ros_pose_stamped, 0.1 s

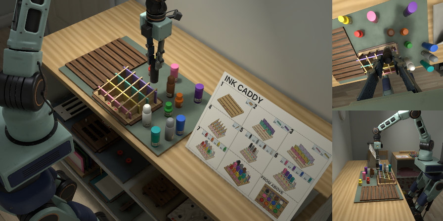R 513 -5 996, 1 0 -100, 0 -100 0, 27. Base. Camera -274 -828 1910, 51 48 -71, 72 -69 5
pose: {position: {x: 0.5129, y: -0.0049, z: 0.9959}, orientation: {x: 1.000, y: 0.001, z: 0.003, w: 0.002}}
gripper: {position: 0.0267}
base: {forward: 0.0000, left: 0.0000, turn_left: 0.000}

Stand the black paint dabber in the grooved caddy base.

pose: {position: {x: 0.4976, y: 0.0424, z: 0.9973}, orientation: {x: 1.000, y: 0.001, z: 0.002, w: -0.001}}
gripper: {position: 0.0008}
